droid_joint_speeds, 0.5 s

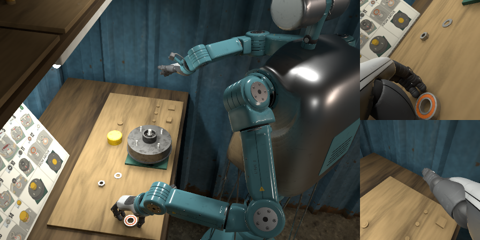R joints 77 -5 -87 84 36 -85 136, 494 144 214, 16 53 -83, 81 -55 -19, 28, tips 55 104 74, 26 140 101, 4 154 102. L joints -45 16 46 116 48 -49 -10, 172 525 28, 0 0 -100, -92 -39 0, 50, tips 15 -14 124, 24 -79 125, 6 -79 125. Torso joints 405. Base. Camera -364 869 962, 56 -54 -63, -65 -76 7

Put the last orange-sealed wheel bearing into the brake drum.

[0.00, 0.00, 0.00, 0.00, 0.00, 0.00, 0.00, 0.71, 0.000, 0.000, 0.000, 0.000, 0.000, 0.000, 0.000, 0.000, 0.000, 0.00, 0.00, 0.00, 0.00, 0.00, 0.00, 0.00, 0.61, 0.000, -0.013, 0.000, 0.000, 0.014, 0.000, 0.000, 0.015, 0.000, 0.000, 0.000, 0.000, 0.000]
